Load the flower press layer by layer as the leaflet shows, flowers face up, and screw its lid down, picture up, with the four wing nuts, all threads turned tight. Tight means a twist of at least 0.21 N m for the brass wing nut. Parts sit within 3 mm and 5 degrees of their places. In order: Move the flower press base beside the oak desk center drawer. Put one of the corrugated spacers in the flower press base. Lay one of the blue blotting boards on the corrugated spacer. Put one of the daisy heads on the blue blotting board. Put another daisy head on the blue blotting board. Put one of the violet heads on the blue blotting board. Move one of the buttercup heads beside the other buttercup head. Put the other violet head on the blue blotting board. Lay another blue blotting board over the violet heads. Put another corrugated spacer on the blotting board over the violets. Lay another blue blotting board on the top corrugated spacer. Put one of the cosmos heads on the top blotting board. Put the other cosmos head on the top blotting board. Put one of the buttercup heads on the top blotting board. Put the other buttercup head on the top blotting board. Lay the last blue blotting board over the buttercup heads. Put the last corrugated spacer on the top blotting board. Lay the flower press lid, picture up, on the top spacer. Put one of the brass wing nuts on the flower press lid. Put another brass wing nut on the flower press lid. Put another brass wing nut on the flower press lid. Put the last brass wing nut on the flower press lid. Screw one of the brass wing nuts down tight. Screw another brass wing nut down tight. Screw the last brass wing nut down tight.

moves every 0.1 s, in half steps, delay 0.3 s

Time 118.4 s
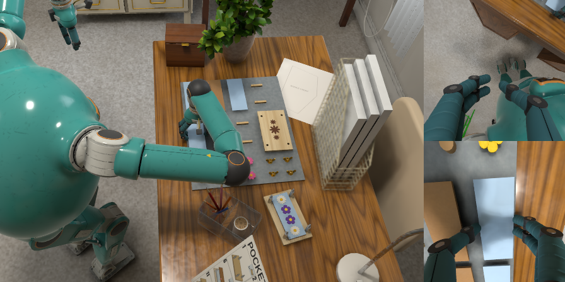C556 R496809463500600500401500488052t500469645i512538647m488538647e521745392 L402735493500600500551500414013t500516646i512486647m488486647e358694550

R504494499i500483497m500483497
R503484501t500514497m500484498
R504466499i500484498
R504448495500498500500t500514497i500486498m500486498
R520440479t500514497i500488498m500488498
R546444454500496500500t500513497i500489498m500489498
R569462431500496500500e490442415
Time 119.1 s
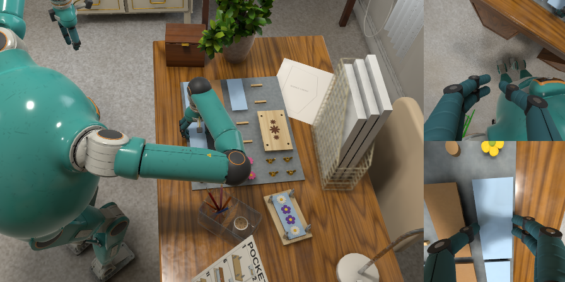C556 R497806462500600500401500488052t500467645i512536647m488536647e521743391 L403735493500600500551500414013t500516646i512486647m488486647e358694550

R580480418500494500500t500512497i500490498m500490498
R585492412500494500500
R585498412500494500500m500490499
R585500412497494499500t500514497
R585498412499492498500
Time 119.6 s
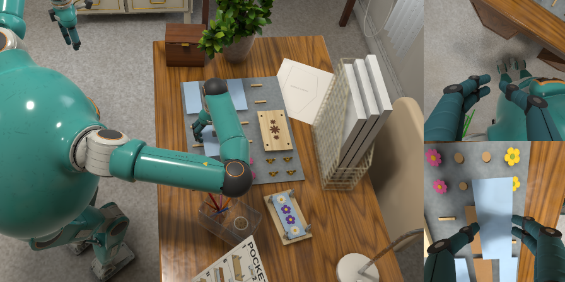C556 R511794449500600500401500484053t500466645i512536647m488536646e519730375 L402735493500600500551500414013t500516646i512486647m488486647e358695550

R583498413499492498500t500515497i500489499m500489499
R585498412499494498500
R585498412500494500500
R585498412500492500500
R585500412499492498500t500513497m500489498
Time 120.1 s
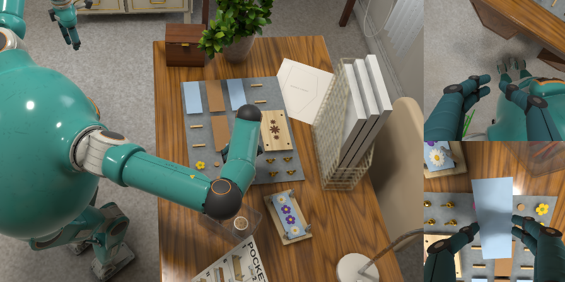C556 R534794426500600500402500478053t500466645i512536646m488536647e510718356 L402735493500600500551500414013t500516646i512486647m488486647e358694550

R583500413499494498500
R576500421499496498500
R567500432499496498500
R550504449t500512497i500490498
R531508467
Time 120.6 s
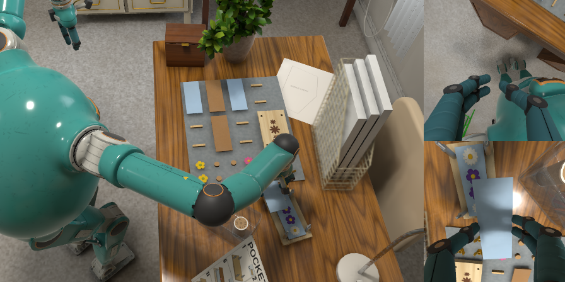C556 R557794402500600500404500472053t500467645i512536647m488537647e506714351 L402735493500600500551500414013t500516646i512486647m488486647e358695550

R516508481
R507504493
R502502499500498500500t500514497i500489498
hold
hold
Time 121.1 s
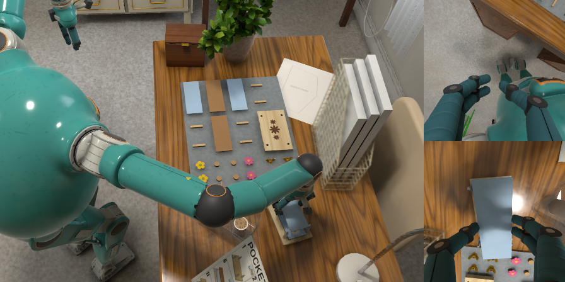C556 R569795390500600500404500471053t500466645i512536646m488536647e507716352 L402735493500600500551500414013t500516646i512486647m488486647e358694550

hold
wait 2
R503510501
R504524502500502500500
R503540501
R503548501
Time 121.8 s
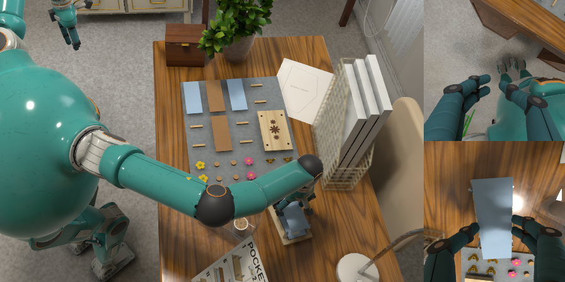C556 R569795390500600500405500470053t500466645i512536646m488536647e507716352 L402735493500600500551500414013t500516646i512486647m488486647e358694550

R502544499
R500534500
R500520500
R500512500
R500506500
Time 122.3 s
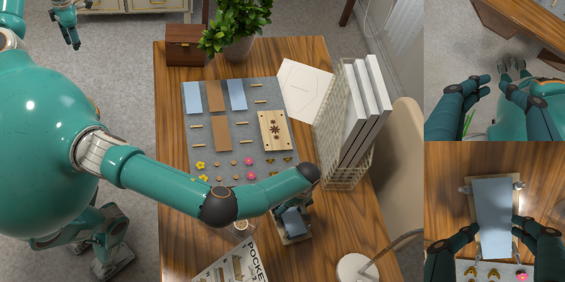C556 R570806390500600500404500471053t500466645i512536646m488536647e509721353 L402735493500600500551500414013t500516646i512486647m488486647e358694550

hold
hold
hold
hold
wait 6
Rt500507499i500495500m500495500
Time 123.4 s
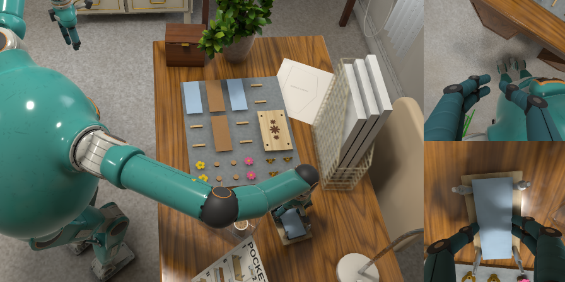C556 R570808390500600500404500471053t500466645i512536646m488536647e510722354 L402735493500600500551500414013t500516646i512486647m488486647e358694550

Rt500499500i500499500m500499500
Rt500498500i500501500m500501500
Rt500498500i500503500m500503500
Rt500497500i500504500m500504500
Rt500494500i500505500m500505500
Ri500503500m500503500
Rm500501500
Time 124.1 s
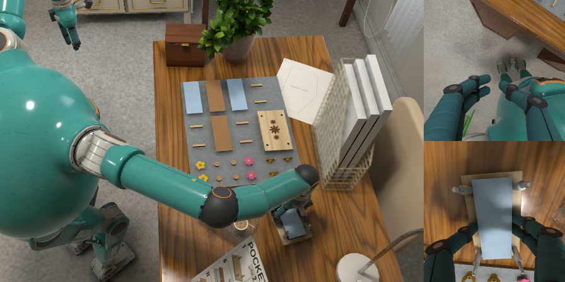C556 R570808390500600500404500471058t500463645i512538647m488538647e510722354 L402735493500600500551500414013t500516646i512486647m488486647e358694550

hold
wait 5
R500492500
R500480500
R498458501
R496436505
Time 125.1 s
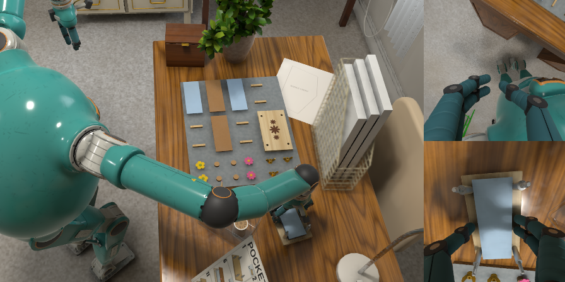C556 R570808390500600500404500471066t500458645i512541647m488542647e510722354 L402735493500600500551500414013t500516646i512486647m488486647e358694550

R480436528500502500500
R455458565501504502500
R438480594501506502500
R431494604500506500500
R429500605500506500500e517510525
